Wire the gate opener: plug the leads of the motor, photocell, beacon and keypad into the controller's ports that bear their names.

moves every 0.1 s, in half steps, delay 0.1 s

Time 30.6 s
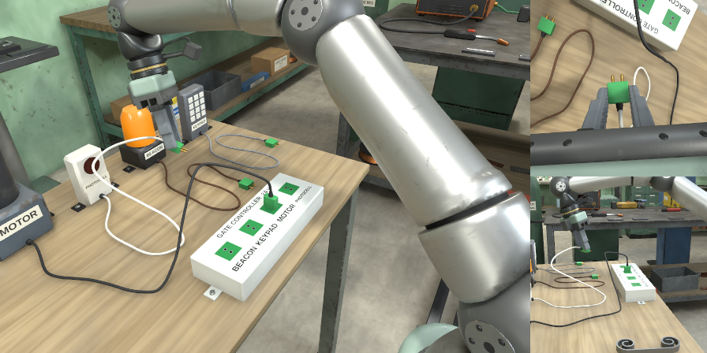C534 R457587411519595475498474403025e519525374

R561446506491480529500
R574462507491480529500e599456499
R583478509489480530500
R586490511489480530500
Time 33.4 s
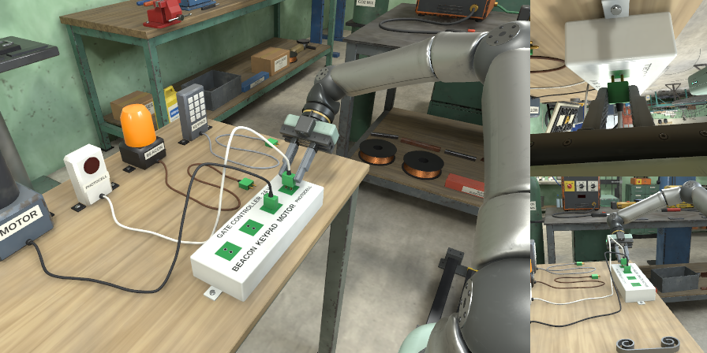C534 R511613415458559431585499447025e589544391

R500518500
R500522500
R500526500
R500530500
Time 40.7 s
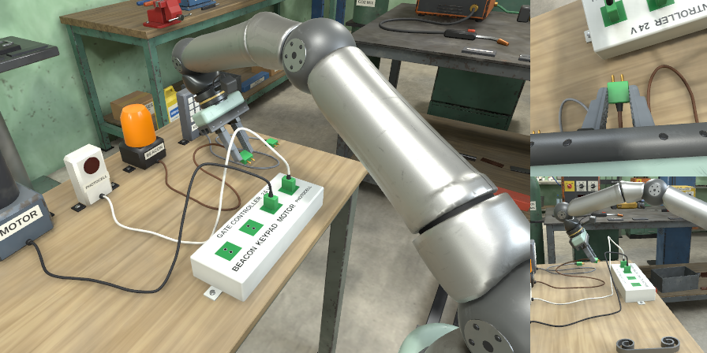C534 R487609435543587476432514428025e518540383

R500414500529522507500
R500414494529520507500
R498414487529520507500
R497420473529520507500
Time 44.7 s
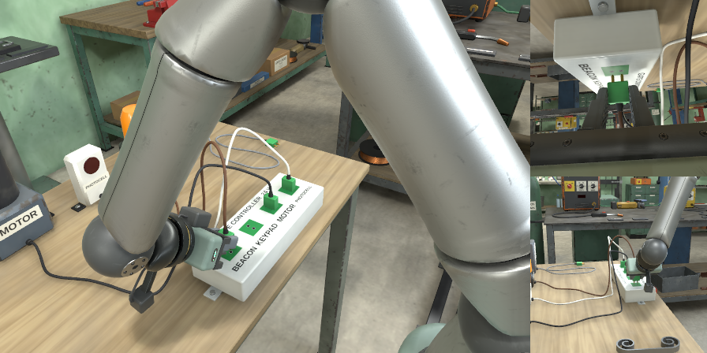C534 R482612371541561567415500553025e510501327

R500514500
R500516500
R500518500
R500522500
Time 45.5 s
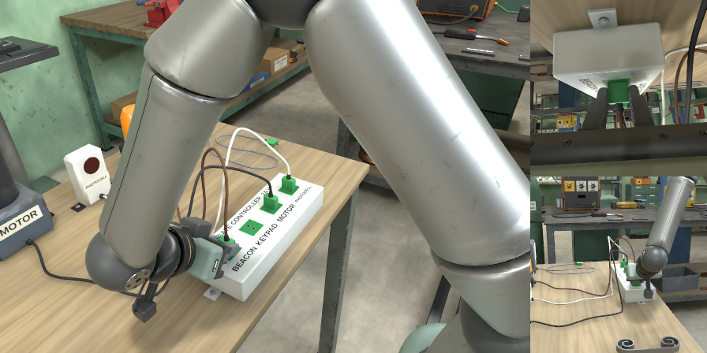C534 R482615371542559569415499553025e506504327

R500514500
R500506500
R500502500
R500498500
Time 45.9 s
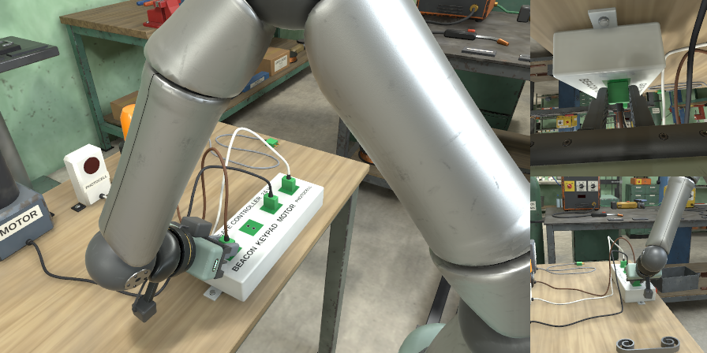C534 R482615371542560568415499553025e506504327

hold
hold
R498498499500500500518
hold
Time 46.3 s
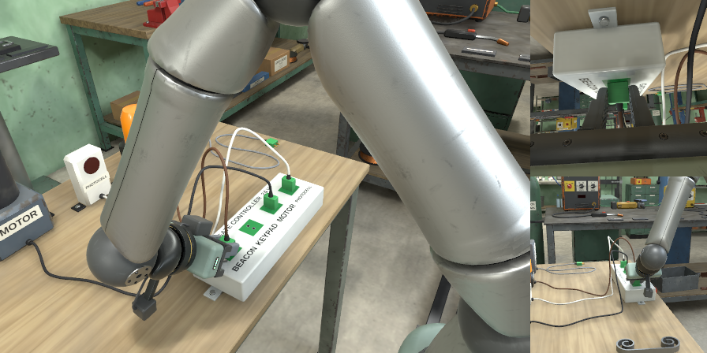C534 R482615371542561567415500553025e507503327

hold
hold
R498494496498498499500
R492484485496496499500
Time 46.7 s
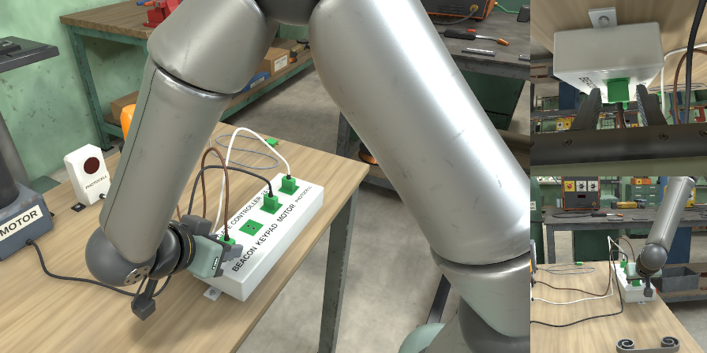C534 R482615371542561567415500553043e507503327

R486472474489492498500
R478460467479486497500
R478450465473482495500
R479446466471482493500
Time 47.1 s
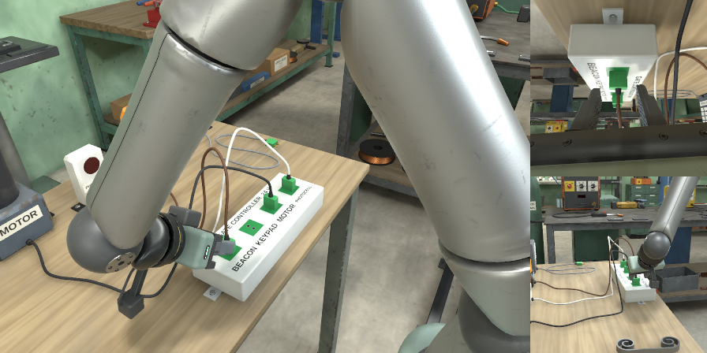C534 R478608365538568563411507545043e513499325

R481442473473482495500
R486440480473482495500
R490438484473482495500
R492436491471482493500
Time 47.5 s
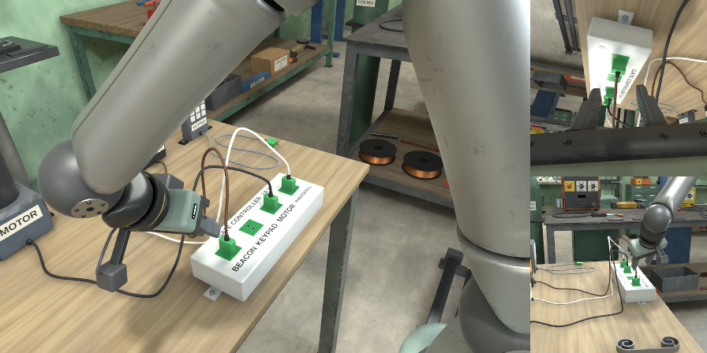C534 R475595359532579552406519529043e525492322

R490436502471482493500
R482440514471480496500
R473450527473480495500
R467464540471482493500
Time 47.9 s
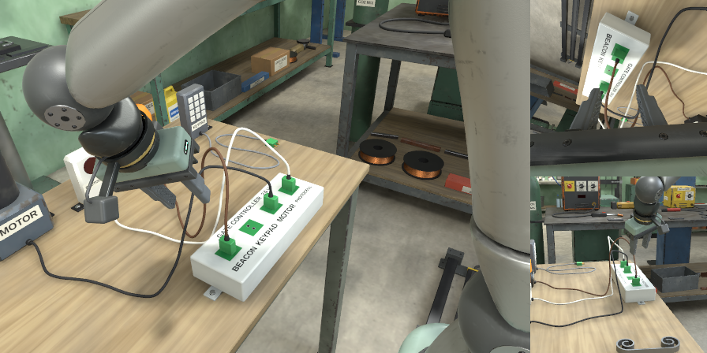C534 R472581360529588539404527510043e534489321

R462478549471482493500e478516547
R461488554473480495500
R465496549476482495500
R470500540480486496500
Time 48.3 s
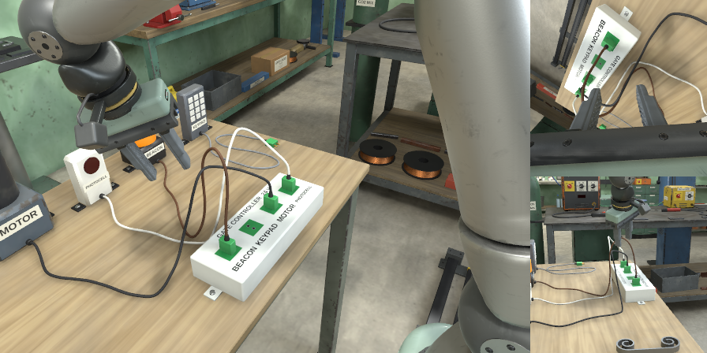C534 R464576371528593523406531490043e529492330

R481500528487490499500
R494500513494496500500
hold
hold
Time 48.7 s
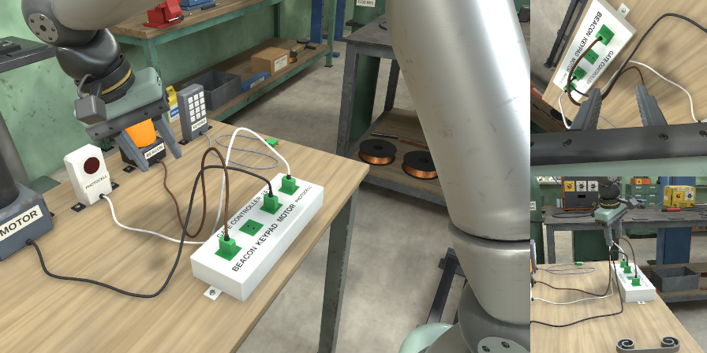C534 R460576376528594517407531482043e525496336

R500500500
B500496500
B500487500
B500476500
B500467500
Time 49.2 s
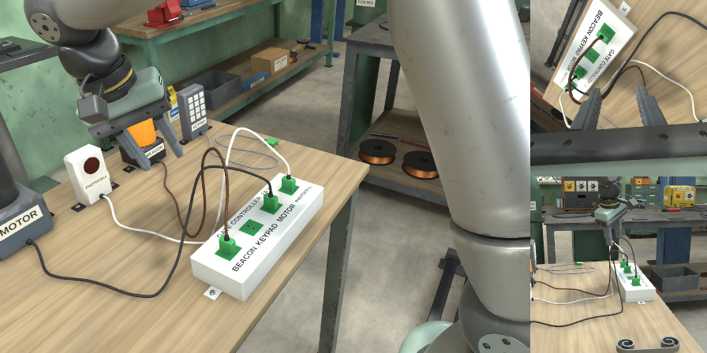C534 R461576377529594517407531482043e526496338

B500459500
B500451500
B500444500
B501439500
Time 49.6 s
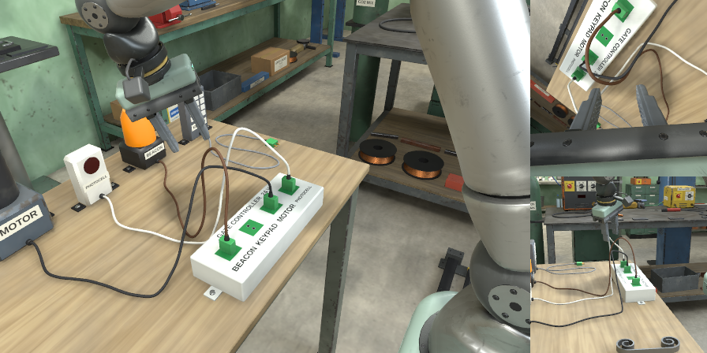C534 R471576392529594517407531482043e536496352

B501436500
B500434500
B500433500
B500433500
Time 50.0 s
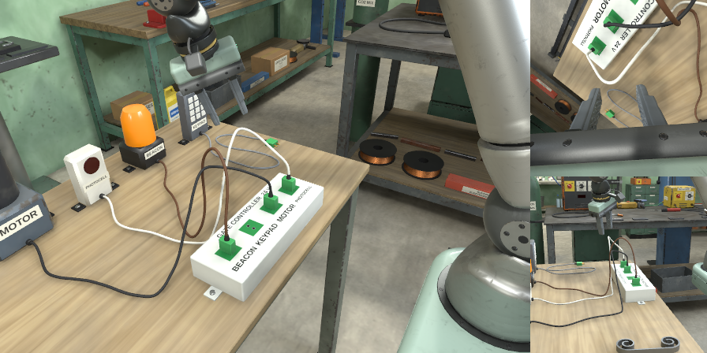C534 R486576416528594517407531482043e551496376

B500434500
B500437500
B500442500
B500448500
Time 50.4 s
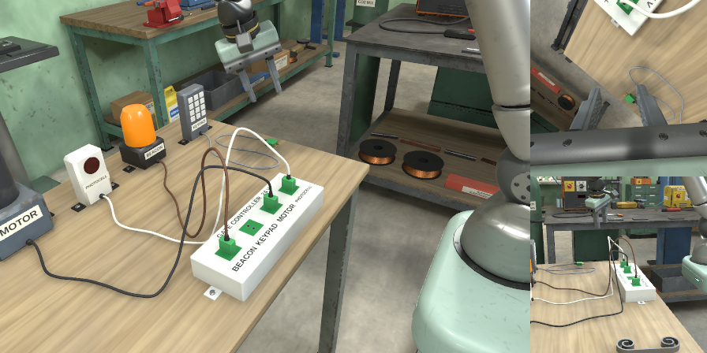C534 R501576441528594517407531482043e566496401

B500454500
B500462500
B500471500
B500480500
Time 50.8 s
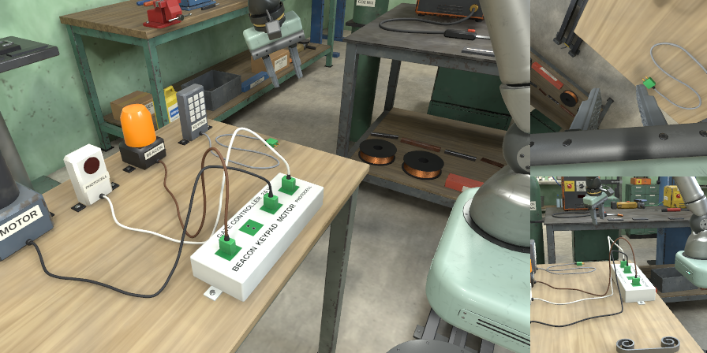C534 R513576459528594517407531482043e577496418

B500490500
hold
hold
hold
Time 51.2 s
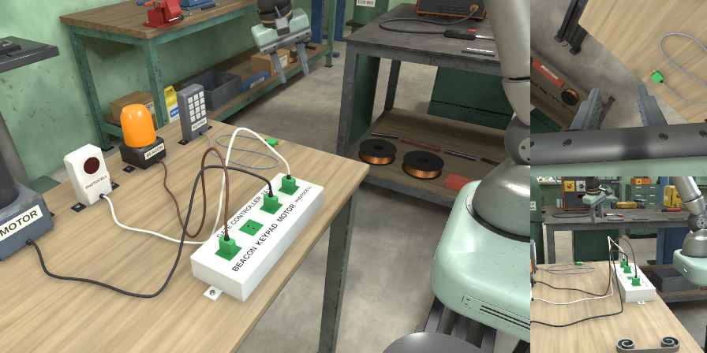C534 R515576463528594517407531482043e580496423

hold
hold
R490500515493494499500
R478502534484488497500
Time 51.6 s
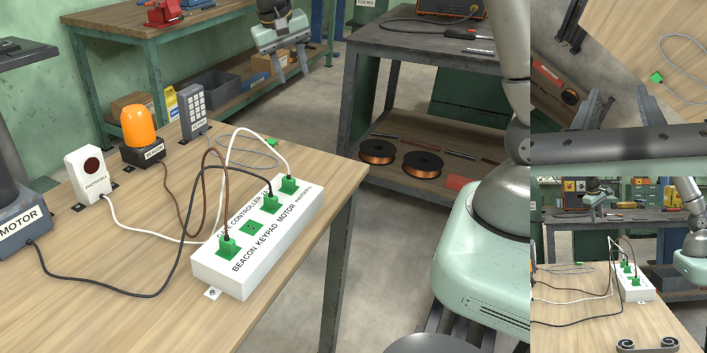C534 R515576463528594517407531481043e580496423

R467508553476484495500
R461514559470482495500
R461532559468480494500
R467548553468478494500
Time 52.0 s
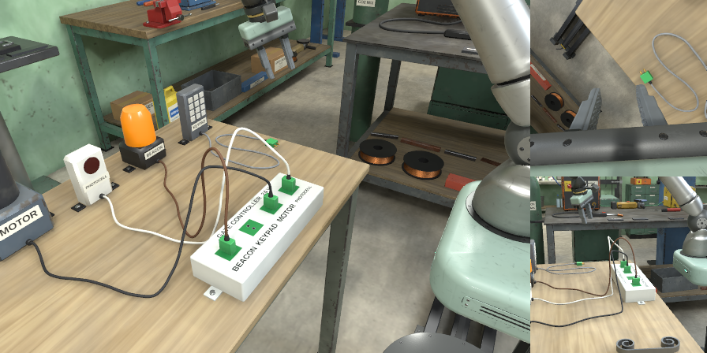C534 R508578475531595502411529464043e572505434

R474562539470478495500
R483572525470480495500
R491578513470480495500
R496580507470480495500
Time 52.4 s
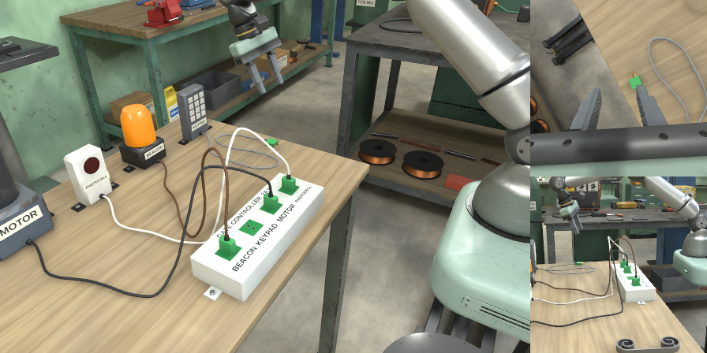C534 R503592482536592485420522444043e561522448

R499580502470480495500
R500580500468478494500
R500572500468478494500
R500562500470480495500
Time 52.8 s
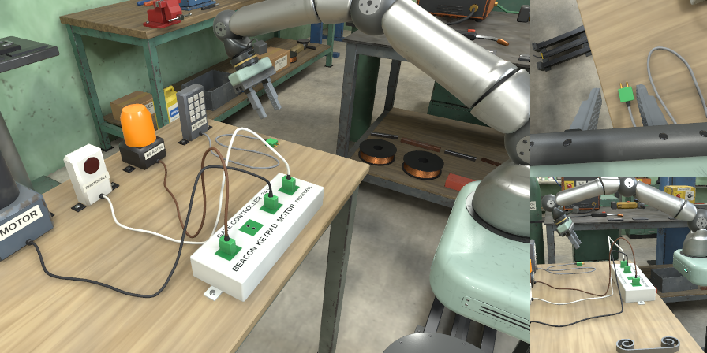C534 R502610483544585470432510428043e554540456

R501546498477484496500
R500532497484488497500
R498516499491494498500
hold
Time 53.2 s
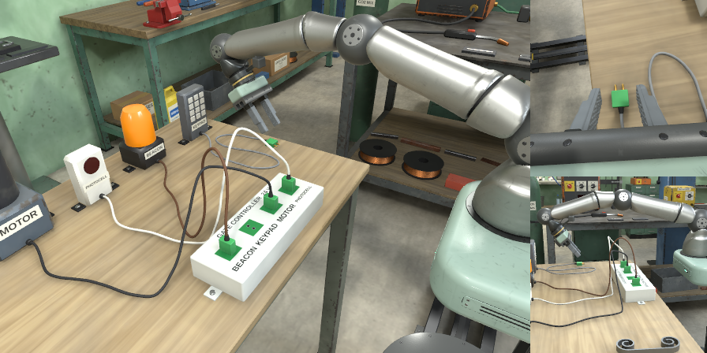C534 R502619482550578462440499420043e549555458

R502500501
hold
R500504500500500500489
R500524500
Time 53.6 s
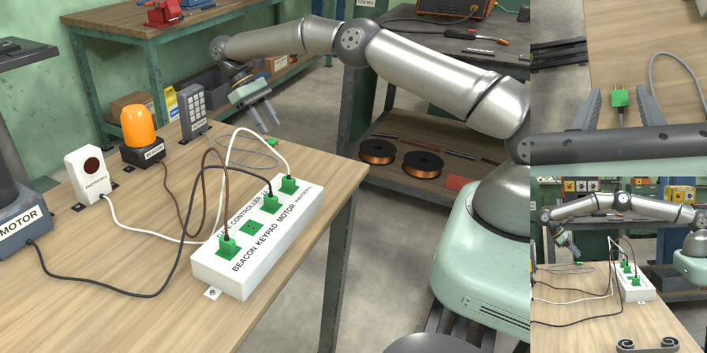C534 R502620483550577461440499420038e548557458

R499542502
R499544502
R500536500
R500520500
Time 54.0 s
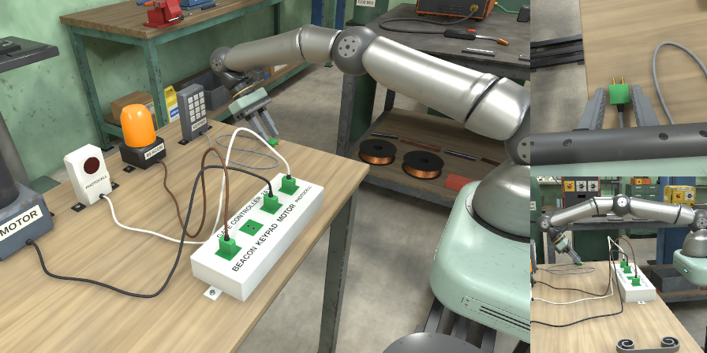C534 R502627483550577461440499420032e547561458

hold
R500502500
R500502500500500500468
R500500500
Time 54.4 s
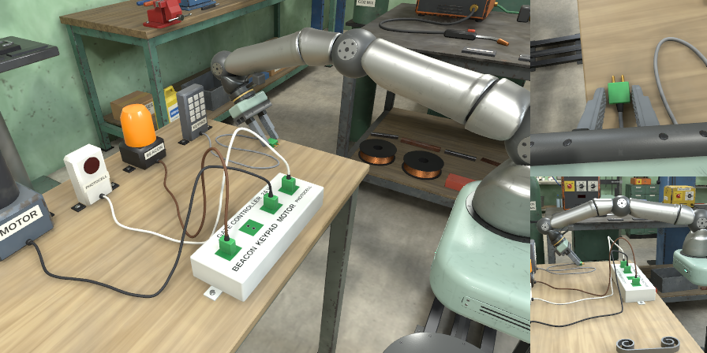C534 R502629483550577461440499420032e547563459

hold
hold
R500496500502502501500
R500476500504504501500e512476505
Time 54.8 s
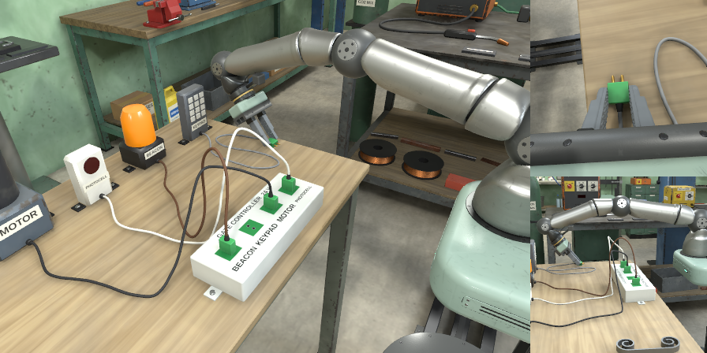C534 R502629483550577461440499420025e547563458

R500450500509506502500e517454505
R500424500516512503500
R500406500523516504500
R500398500527518505500
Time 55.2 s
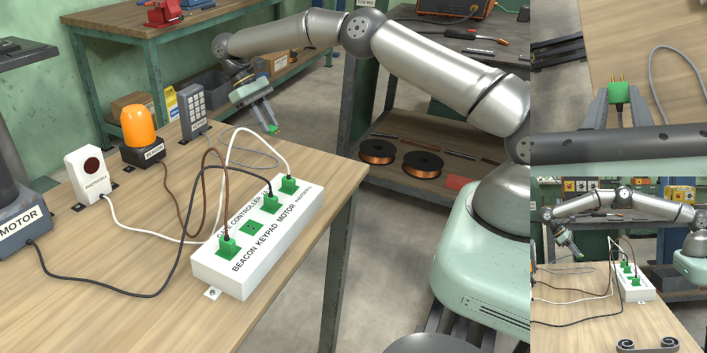C534 R502617483546582466435505425025e551552459

R500398500527520505500
R500398497527520505500
R500398494527518505500
R499402480527518505500
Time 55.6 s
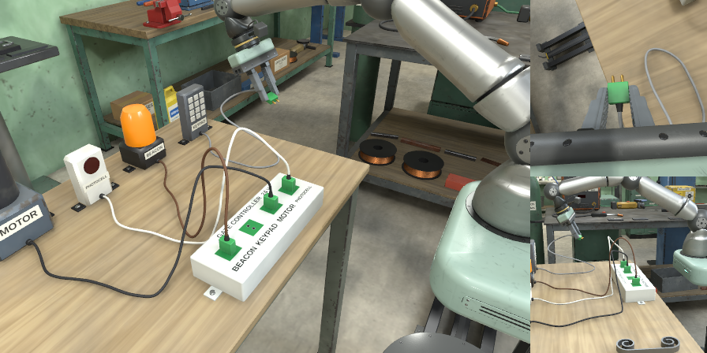C534 R502594482538590478424517437025e557532453

R498410463527520505500
R496428438527518502500e532428445
R493448420527518502500
R493472408527518505500
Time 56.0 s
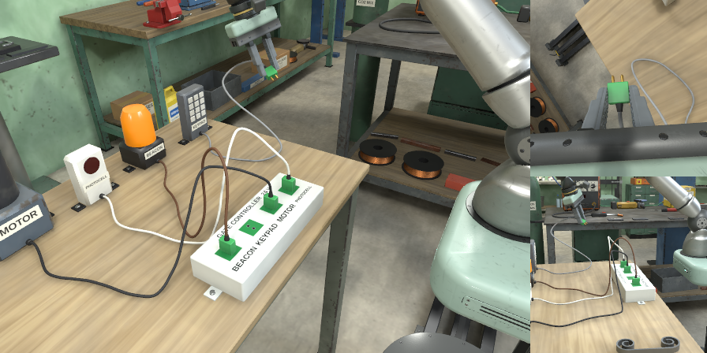C534 R502576472533594492416526453025e564515442

R494488401526518507500
R495496397527520505500
R493498398527520505500
R493498398527518505500
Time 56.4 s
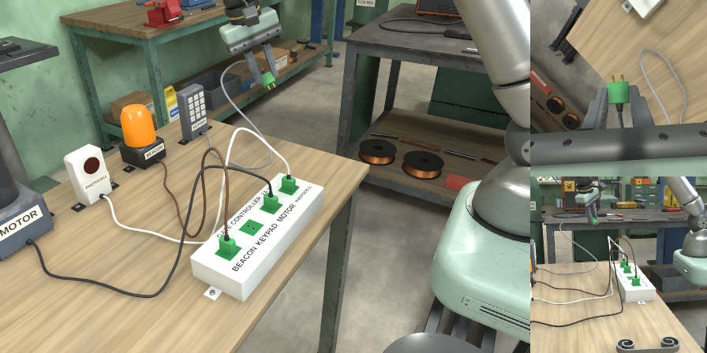C534 R500574450529595508409530472025e569503426

R493500398526518504500
R493500398526520504500
R492500400527520505500
R493500398527518505500
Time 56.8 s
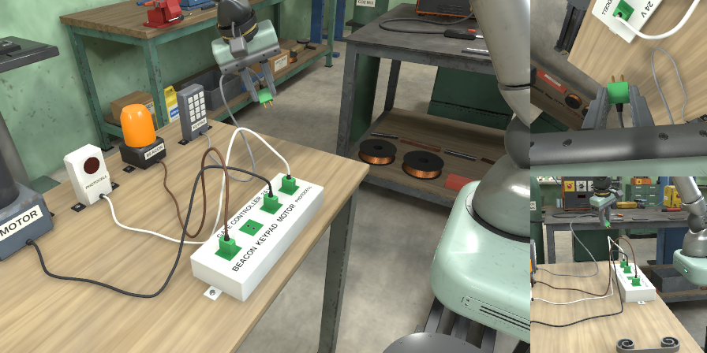C534 R499574428528593523405531492025e570498413

R493500398527518505500e484502457
R493500398526520507500
R494504401526520507500
R492514403527518505500
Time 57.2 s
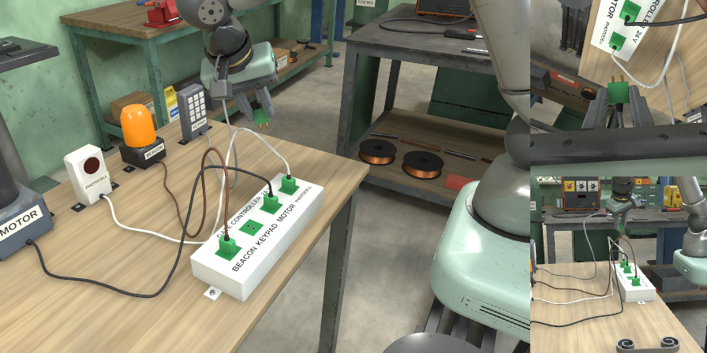C534 R497574406528588538404526512025e567498403

R491530407529518504500
R489556424527520505500
R487578446527520505500
R485590471527520505500
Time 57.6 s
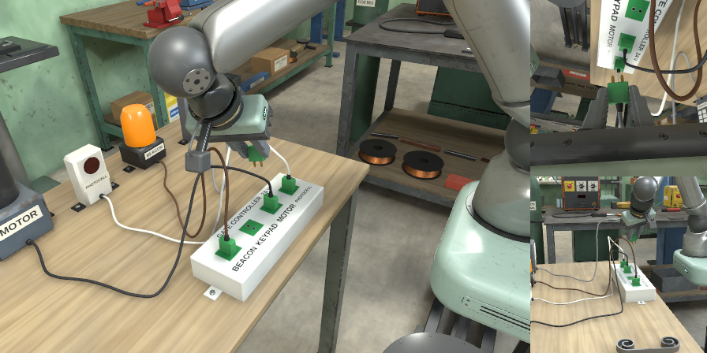C534 R495583387532579552406518531025e557505391

R487596491527518505500e441562470
R490590502527518505500
R492578506524518505500
R493558505520514504500
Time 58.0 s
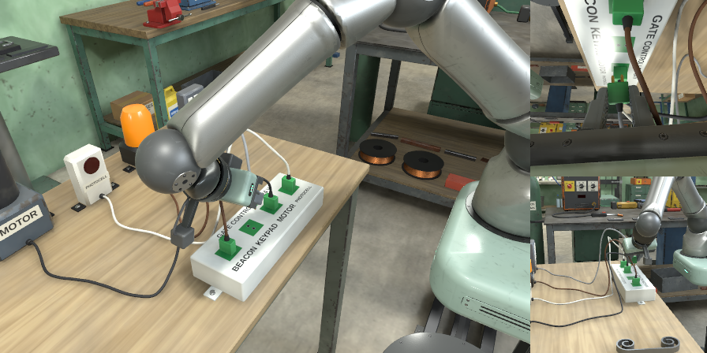C534 R492603385538569562412506547025e544518383

R495540503516510503500
R499520502
R500506500
R500500500500500500500
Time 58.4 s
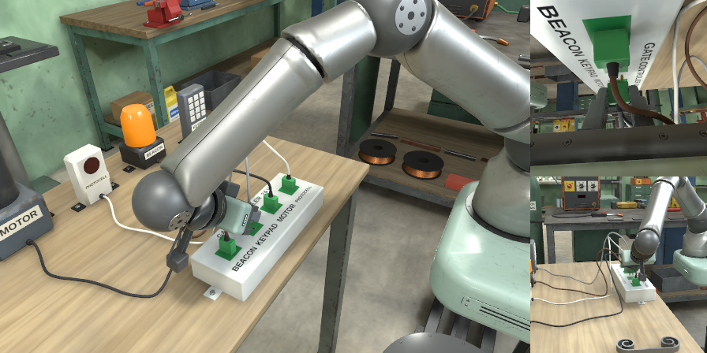C534 R492610386541563566415500553025e538526379

hold
hold
hold
R503506500
